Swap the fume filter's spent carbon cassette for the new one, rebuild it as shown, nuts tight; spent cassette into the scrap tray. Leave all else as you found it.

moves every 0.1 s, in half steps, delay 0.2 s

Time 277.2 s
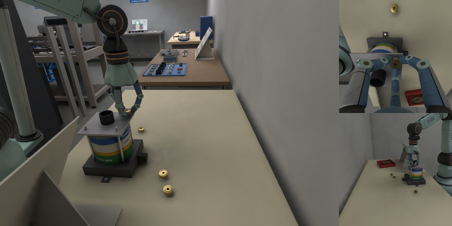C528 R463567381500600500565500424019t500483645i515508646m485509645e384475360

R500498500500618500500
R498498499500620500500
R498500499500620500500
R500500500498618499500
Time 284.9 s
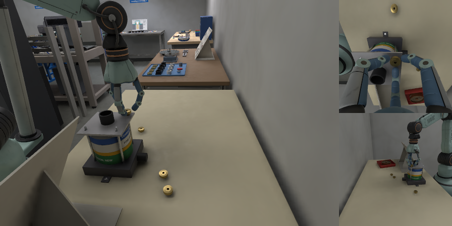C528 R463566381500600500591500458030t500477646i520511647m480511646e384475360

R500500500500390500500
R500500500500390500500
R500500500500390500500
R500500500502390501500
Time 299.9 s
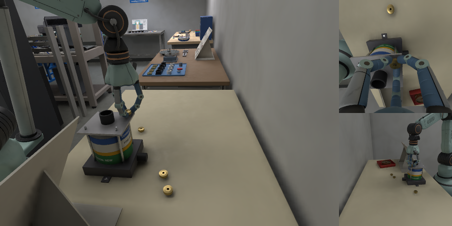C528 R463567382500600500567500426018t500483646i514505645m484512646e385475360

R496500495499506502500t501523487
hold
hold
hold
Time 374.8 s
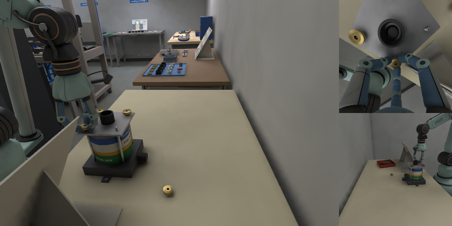C528 R437567362500600500504500400018t500483645i517505645m488511645e356474359

R501498498500552500500t501533477i454487460
R500498500499540502500t501533477i454487459m531467463
Rt501533477
R501498498t502533477
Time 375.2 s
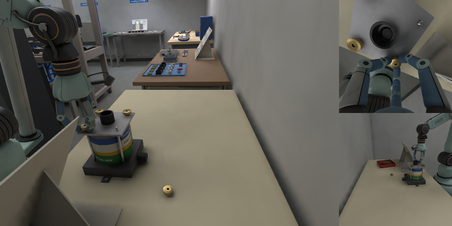C528 R437567362500600500479500402018t500483645i517506645m488511645e356474359

Rt502533477i454488460
R501498498500500500500t501526484i460487469m529473471
R500496500500488500500t500509496i485495494m511490494
R500494500500476500500t500499500i501500500m499500500
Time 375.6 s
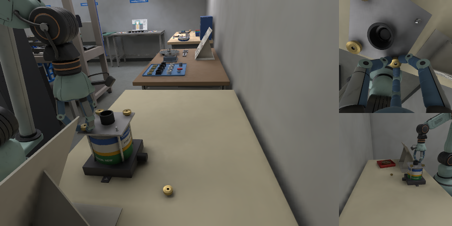C528 R437567362500600500479500402018t500483645i516506645m487511645e357474359

R500492500500482500500t500497500i502501500m498501500
R500486500500492500500i502501499m498501499
R501468498500488500500
R508452495500474500500t500498500i503502500m497502500
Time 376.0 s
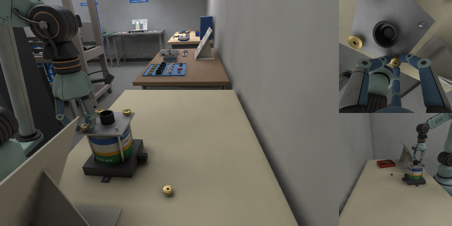C528 R437565362500600500492500400024t500480645i519507646m485512646e356474359

R530452486500450500500t500497501i503504501m495501501
R557468475502428501500t500496501i503504501m495501501
R586484463502418501500i502503501m496500501
R604496453500418500500t500498501
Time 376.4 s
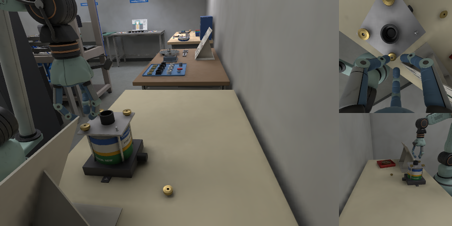C528 R444556359500600500526500404031t500477646i521511646m481513646e360474360

R612502449500418500500i501502500
R615504448500418500500t500499500m499500500
R611514451499418497500
R607530453499418497500m499500500
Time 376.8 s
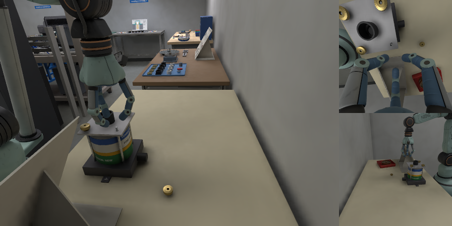C528 R467555348499600501577501437035t500475647i522513646m479513646e384475360

R595554457499418497500
R581576464499418497500
R559592476499418497500
R539602485501418498500
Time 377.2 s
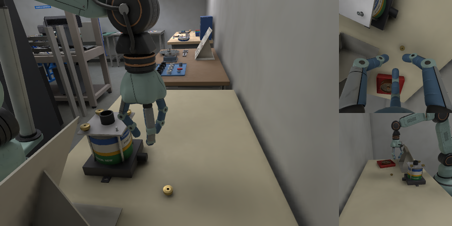C528 R488566339499600500600501493036t500474646i523513646m478513646e406482356

R520608491501418498500
R509608497499418497500
R502594501499422497500
R499572502501430498500
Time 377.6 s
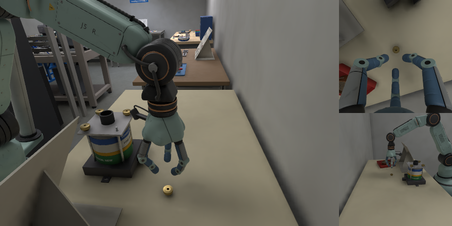C528 R493588336499600500586500552036t500474646i523513646m478513646e418488353

R499540502501458498500
hold
R497500501498498499500
hold
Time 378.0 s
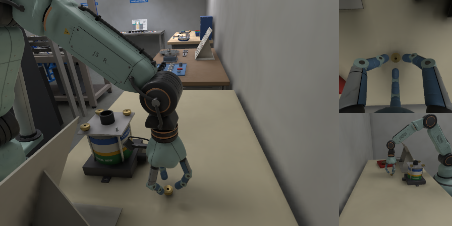C528 R493598336500600500564500577036t500474646i523513646m478513646e421491352

R500500500500500500500
hold
R500502500
R502512501
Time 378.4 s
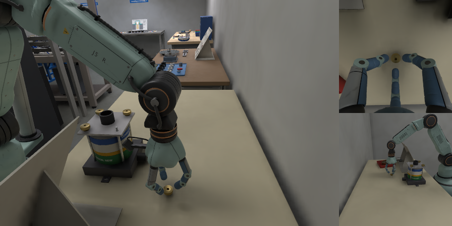C528 R493598336500600500564500577036t500474646i523513646m478513646e421491352

R502524501
R502526501
R502522501t500504500i496498500m504498500
R500514500
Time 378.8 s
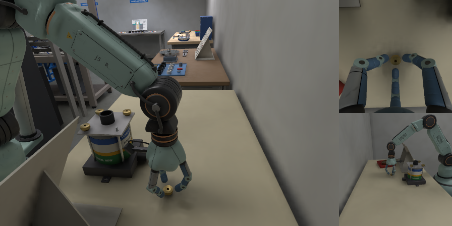C528 R494602337500600500564500577036t500474646i523513646m478513646e423492352

R500508500t500504500i496498500m504498500
Rt500504500i496498500m504498500
Rt500502500i497498499m503498499
Rt500509496i488493494m512493494
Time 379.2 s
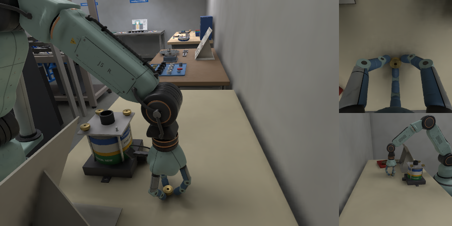C528 R494604337500600500564500577026t500479646i518511646m482510646e424493352

Rt500516492i479488488m520488488
Ri481489489
Rt500515493
R500496500500498500500i481489489
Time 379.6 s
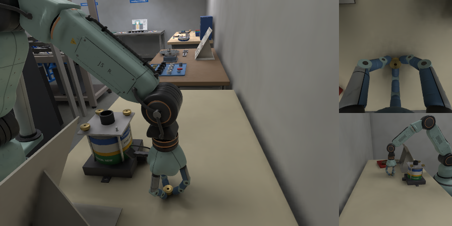C528 R494604337500600500564500577020t500481645i516509645m485508645e424493352

R500474500500488500500t500516492m518489489
R500446500500474500500i480489488m519489488
R500418500500452500500
R498400499500434500500t500517491i479488487m520488487
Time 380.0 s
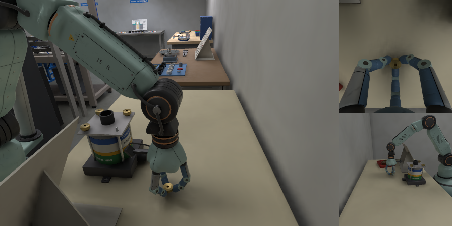C528 R494599337500600500556500583020t500482645i516509645m485508645e421491353

R493392503502426501500t500518491i478487486m521487487
R486390510502422501500t500520489i475486483m524486484
R472394520500422500500
R454402530500422500500i475486483
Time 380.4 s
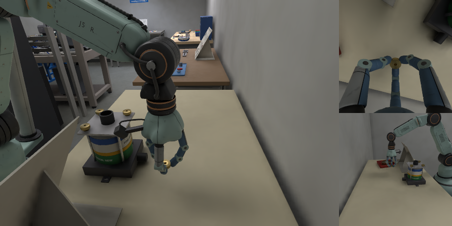C528 R492576338500600500506500600019t500482645i516509645m486508645e412485354

R434420543500422500500
R420440553501422503500
R409462560501420503500
R409482560502422501500
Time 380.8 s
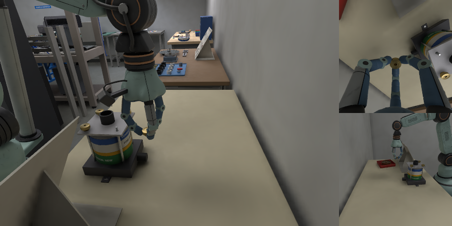C528 R479558346501600500450501587019t500482645i516509645m486508645e395478359

R420498550502422501500
R439512539501422503500
R465532525501432503500
R483544511502444501500
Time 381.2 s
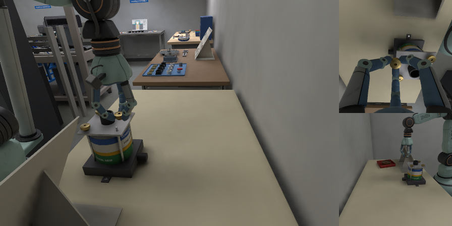C528 R462557357501600499410501545019t500482645i516509645m486509645e378474360

R495530504502468501500
R499512502500488500500
hold
hold
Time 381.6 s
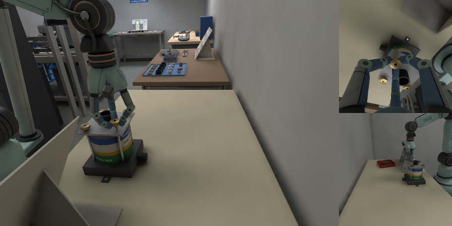C528 R460563359500600500402500519019t500482645i516509645m486509645e378474360

R500504500
R500508500m523485484
R499512502
R499512502
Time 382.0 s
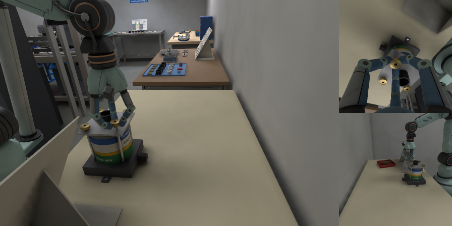C528 R460564359500600500402500519019t500482645i516509645m486508645e378474360

R500512500
R500510500
R500506500
hold
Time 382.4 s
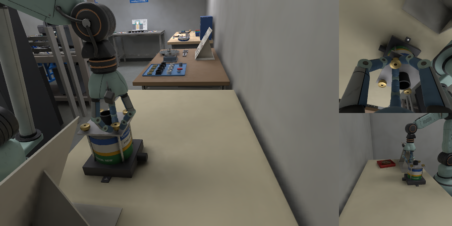C528 R460567359500600500402500519019t500482645i516509645m486508645e379474360

hold
R500502500500548500500
R500502500500598500500
R500502500500618500500
R500502500500618500500
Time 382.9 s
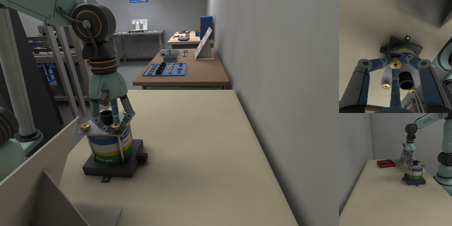C528 R460567359500600500414500552019t500482645i516509645m486508645e379474360

R498502499500620500500
R498502499499620502500
R498502499499620502500
R497502501500620500500
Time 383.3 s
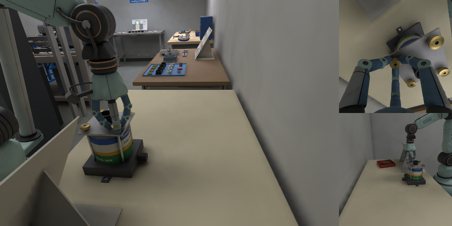C528 R460567359500600500485500599019t500482645i515509645m486508645e379474360

R497502501500620500500
R497502501500618500500
R499502502499618502500i474488483m522483483
R499502502499622502500
